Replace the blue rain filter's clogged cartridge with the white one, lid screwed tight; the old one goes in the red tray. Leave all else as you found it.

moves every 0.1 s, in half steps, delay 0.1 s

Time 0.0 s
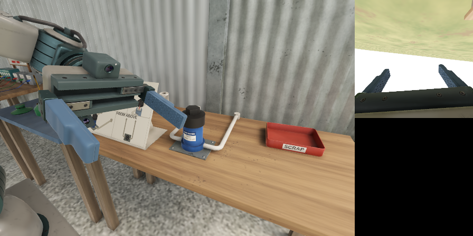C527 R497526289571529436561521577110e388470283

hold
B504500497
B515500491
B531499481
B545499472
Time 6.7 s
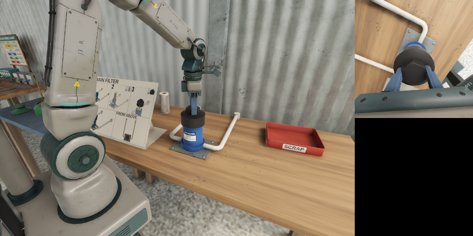C527 R518574408500600500503500400049e460471356

R498500499498424499500
R499498497499398497500
R499498497499386497500
R499498497499384497500
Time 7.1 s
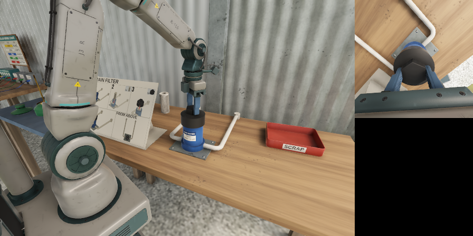C527 R518574408500600500554500416049e461471355

R499498497499386497500
R499496497499386497500
R500496496499384497500
R500496496499384497500
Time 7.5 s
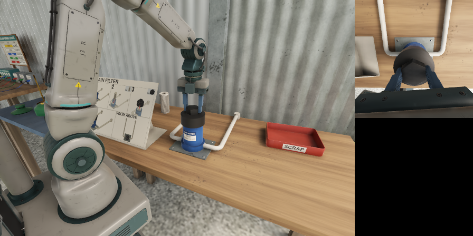C527 R518574408499600500598501480049e463472354

R500496496502386496500
R502496496502386496500
R502496496500386496500
R502494496500384496500
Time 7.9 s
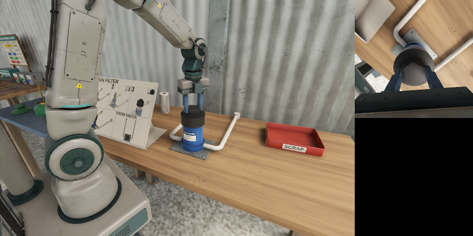C527 R518574408498600500583501556049e464472353

R502494496502384496500
R502494496502386496500
R504494497503394495500
R504494497505408496500
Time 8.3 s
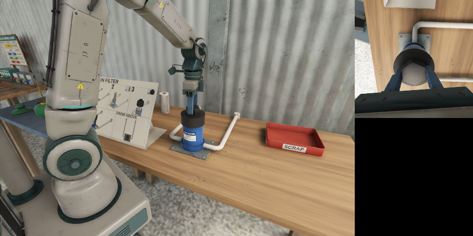C527 R517574408498600499518502598049e465472352

R504494497504434497500
R504494497504466497500
hold
hold
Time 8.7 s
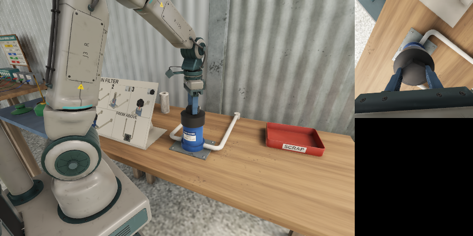C527 R517574408499600499479501598049e466472351

R504496497503500499520
R504500497503508499500
R503500499503546499500
R500502500502588501500
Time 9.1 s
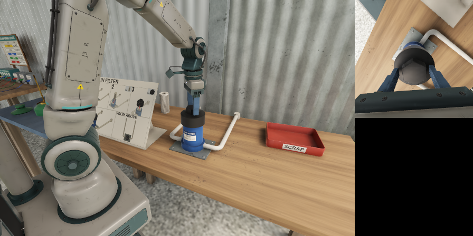C527 R518574407500600500484500599069e465472351

R498500504500612500500
R499500502500616500500
R499500502500618500500
R500500500501618503500
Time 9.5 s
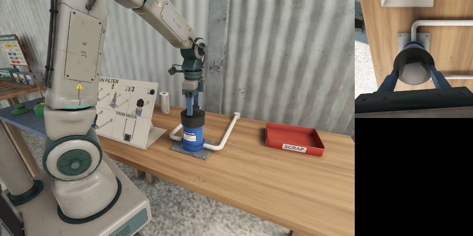C527 R518574408500600500557500582069e464471352

R500500500501618503500
R500500500499618502500
R500500500499618502500
R500498500500618500500
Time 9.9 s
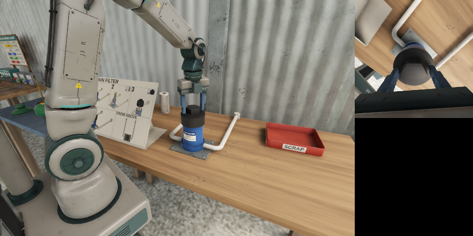C527 R518574408500600500599500513069e463471354

R500500500500618500500
R500500500499618502500
R501500498501618503500
R501500498501618503500
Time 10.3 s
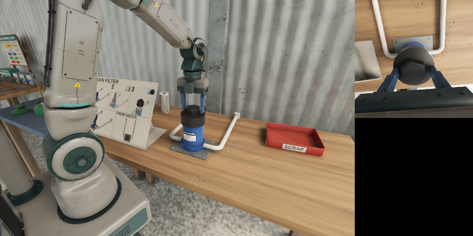C527 R518574408500600500576500435069e461471355

R500500500499616502500
R500500500499616502500
R500500500499618502500
R500500500500618500500
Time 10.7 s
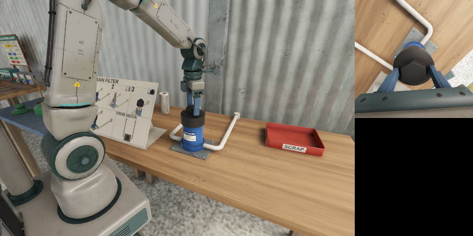C527 R518574407500600500504500400069e460471356

R500500500500618500500
R500500500501618503500
R500500500501618503500
R502500501499618502500
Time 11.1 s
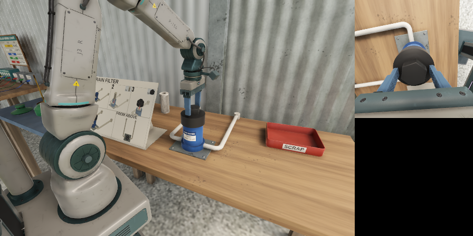C527 R518574407500600500429500430069e459471358

R500500500499618502500
R500500500500614500500
R500500500500600500500
R500500500499580502500
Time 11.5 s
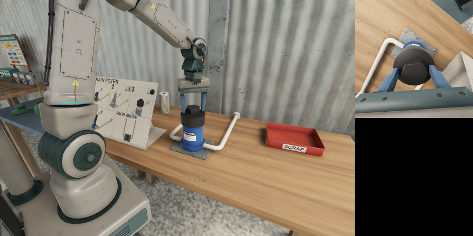C527 R518574407500600500400500503069e457472359

R500500500499546502500
R500500500500518500500
hold
hold
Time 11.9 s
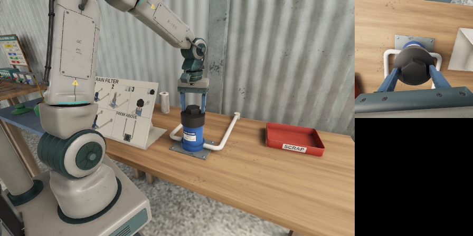C527 R518574408500600500405500531069e457472360

R501500498500498500471
hold
R500500500500500500500
hold
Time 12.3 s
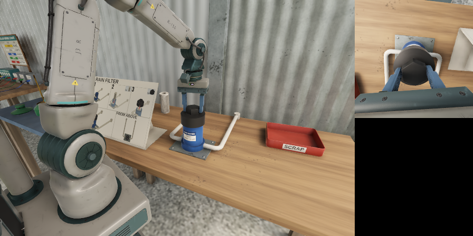C527 R518574407500600500405500531049e457472360

R500500500500492500500
R500500500501456498500
R500498500501414498500
R501498498501390498500
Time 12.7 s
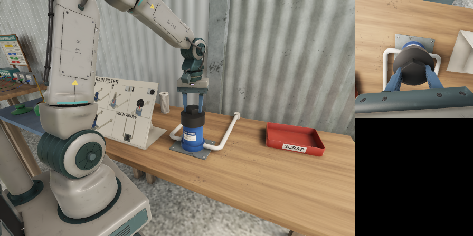C527 R518574407500600500401500512049e458472359

R501498498501384498500
R501498498502384496500
R500496500502384496500
R500496500502384496500
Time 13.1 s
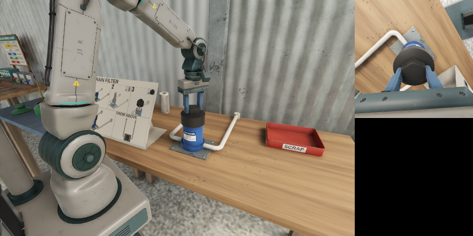C527 R518574407499600499423499436049e459472358

R500496500502384496500
R501496498504384497500
R501496498504386497500
R501496498504386497500
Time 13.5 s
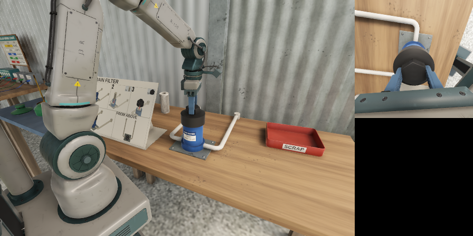C527 R518574408499600498494498400049e461472357

R501496498504384497500
R501494498504384497500
R501494498503384499500
R499494497503384499500
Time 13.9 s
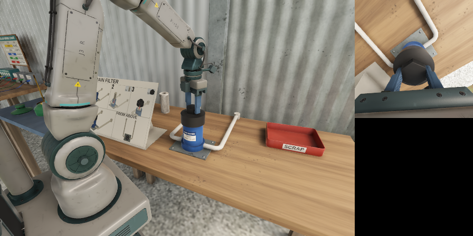C527 R518574408500600499568499427049e461471355

R499494497503384499500
R501494498503386499500
R501494498501386498500
R501494498501384498500
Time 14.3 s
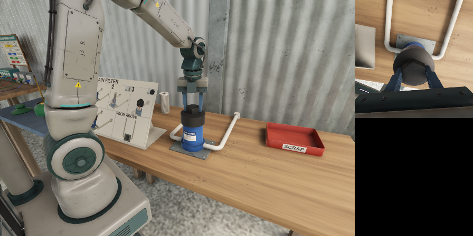C527 R518573408500600500600500499049e462471354

R502494496501384498500
R502492496501384498500
R502492496501386498500
R502492496501386498500
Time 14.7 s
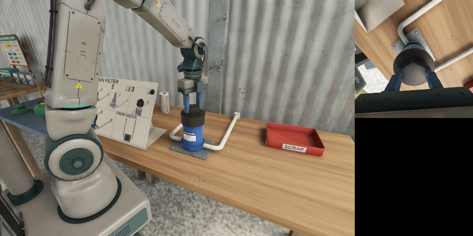C527 R518573408499600499569501572049e464471352

R502492496501388498500
R502492496502400496500
R502492496504422497500
R501492498503454499500
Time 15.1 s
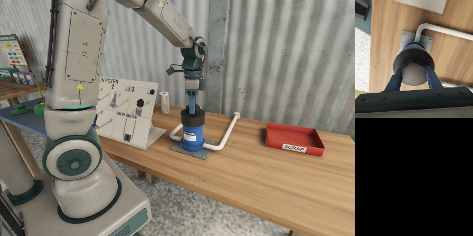C527 R518573408500600499503501600049e465471351

hold
hold
hold
R501496498503500499520
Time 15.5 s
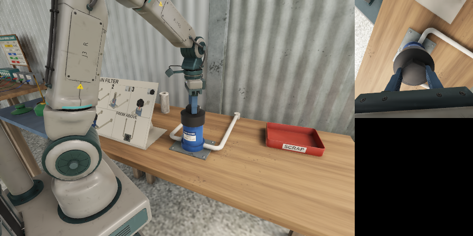C527 R518573408499600499489501599049e465472351

R502498496503508499500
R501498498503548499500
R500502500500590500500
R499500502499612502500
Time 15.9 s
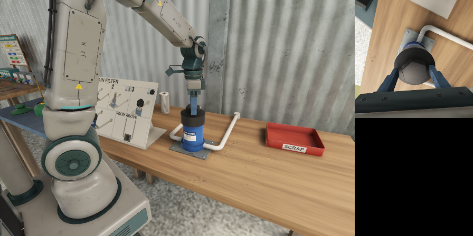C527 R518573407500600500520500598069e464471351

R499500502501616503500
R499500502502618501500
R500500500500618500500
R500500500499618502500
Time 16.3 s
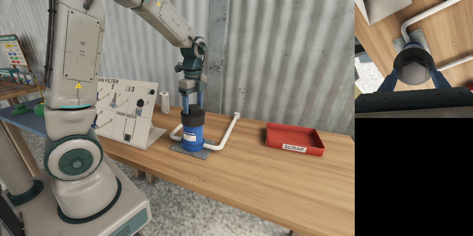C527 R518573407500600500586500552069e463471353

R500500500499618502500
R500500500499618502500
R500500500499618502500
R500500500501618503500
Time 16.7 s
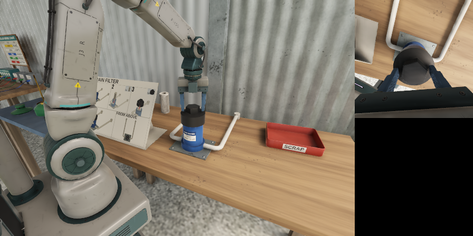C527 R518573408500600500596500472069e462471354

R500500500502618501500
R501500498500618500500
R501500498499618502500
R500500500499618502500
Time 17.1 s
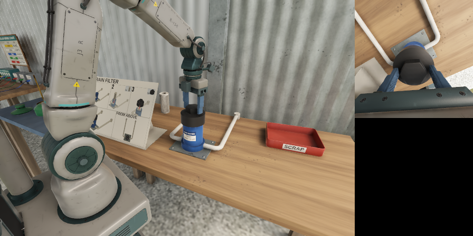C527 R518573407500600500544500410069e460471355

R500500500501618503500
R500500500501616503500
R500500500499616502500
R500500500499618502500
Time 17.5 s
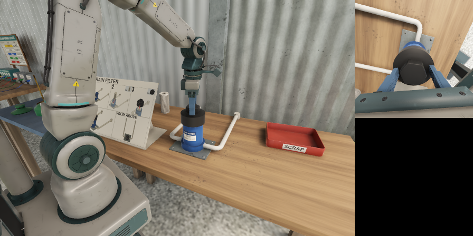C527 R518573407500600500464500407069e459471357

R499500502500618500500
R500500500500618500500
R500500500499618502500
R500500500501618503500
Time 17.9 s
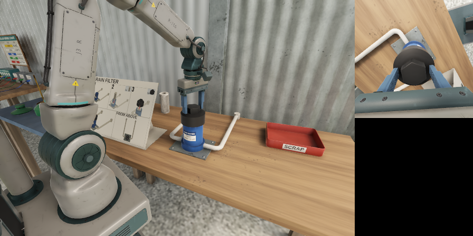C527 R518573407500600500407500464069e458471358

R500500500499614502500
R500500500499600502500
R500500500500580500500
R501500498500546500500
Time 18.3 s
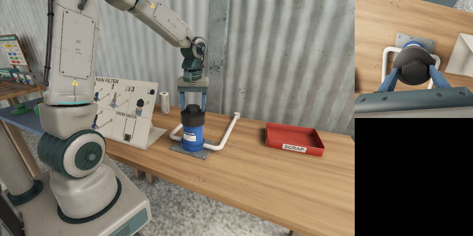C527 R518573407500600500406500534069e457472360

R500500500500518500500
hold
R500500500
R498498499500498500471
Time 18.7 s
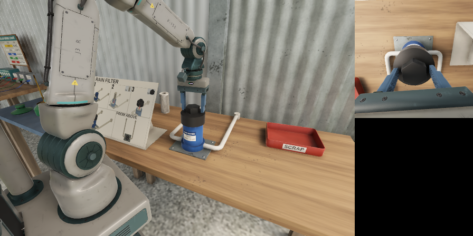C527 R518573408500600500409500541069e457472360

hold
R500500500500500500500
hold
R501500498500492500500
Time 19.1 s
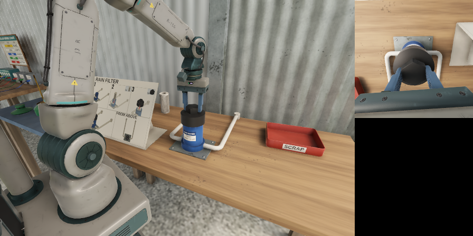C527 R518573407500600500409500541049e457471360

R501500498500454500500
R501500498501412498500
R501500498501388498500
R500498500501382498500
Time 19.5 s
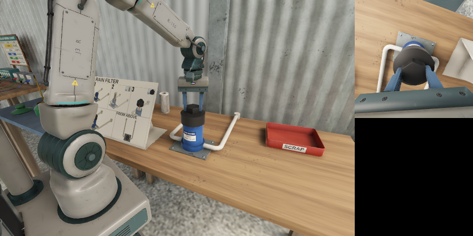C527 R518573407499600500400499491049e458471359

R500498500501382498500
R500498500502382496500
R500498500502382496500
R501498498502382496500
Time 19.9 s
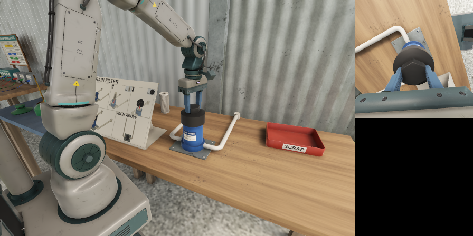C527 R518573408499600499439498421049e459471358

R501498498504382497500
R501496498504382497500
R501496498505382496500
R501496498504384497500
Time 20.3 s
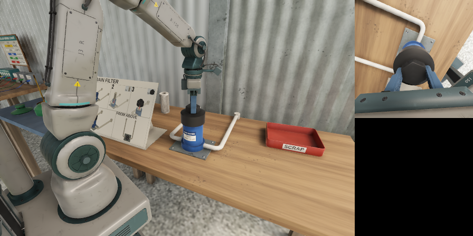C527 R518573408500600498518499402049e460471356

R501496498504384497500
R501496498503382499500
R501496498503382499500
R501496498503382499500
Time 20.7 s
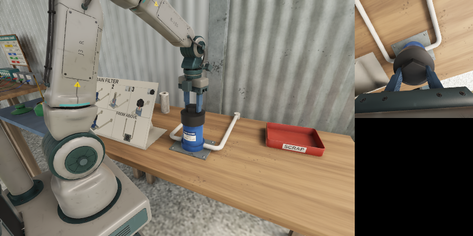C527 R518573408500600499584499446049e461471355

R501494498503382499500
R501494498503382499500
R501494498501384498500
R501494498501384498500
